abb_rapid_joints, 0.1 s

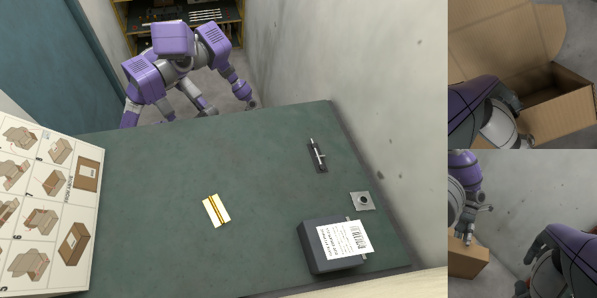R joints 48 46 -51 140 28 -48 -6, 359 -1 433, 17 22 -96, 31 91 26, 16, tips 17 25 106, 17 69 108, 6 44 74, -10 40 66. L joints 25 28 1 64 84 -55 62, 320 279 162, 34 -89 -30, 11 -28 96, 22, tips 15 -29 124, 21 -65 125, 4 -67 125, -12 -66 122. Torso joints 46. Base. Camera 1033 -420 1557, -42 32 -85, 63 77 -3
T_ROB_R: MoveAbsJ [48.3,46.0,-51.5,140.1,27.6,-47.9,-5.9], vmax, fine, tool0;
T_ROB_R: g_MoveTo 15.9;
T_ROB_R: Set_thumb [17.1,25.3,106.4];
T_ROB_R: Set_index [17.0,68.8,108.0];
T_ROB_R: Set_middle [6.4,43.7,73.8];
T_ROB_R: Set_ring [-10.3,39.8,66.2];
T_ROB_L: MoveAbsJ [24.6,28.2,1.4,63.7,84.3,-54.5,61.7], vmax, fine, tool0;
T_ROB_L: g_MoveTo 22.1;
T_ROB_L: Set_thumb [15.1,-28.6,124.4];
T_ROB_L: Set_index [20.8,-64.9,125.4];
T_ROB_L: Set_middle [3.8,-66.6,124.9];
T_ROB_L: Set_ring [-12.1,-65.7,121.5];
Set_torso [45.9];
Set_base [0.0,0.0,0.0];

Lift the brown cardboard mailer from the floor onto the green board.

T_ROB_R: g_MoveTo 15.7;
T_ROB_R: Set_thumb [17.0,25.5,106.4];
T_ROB_R: Set_index [16.5,68.7,108.0];
T_ROB_R: Set_middle [6.5,43.8,73.7];
T_ROB_L: MoveAbsJ [24.6,28.2,1.4,63.6,84.3,-54.5,61.7], vmax, fine, tool0;
T_ROB_L: g_MoveTo 14.8;
T_ROB_L: Set_thumb [15.1,-32.6,124.4];
T_ROB_L: Set_index [20.8,-59.9,125.4];
T_ROB_L: Set_middle [3.8,-62.6,124.8];
T_ROB_L: Set_ring [-12.1,-60.7,121.6];
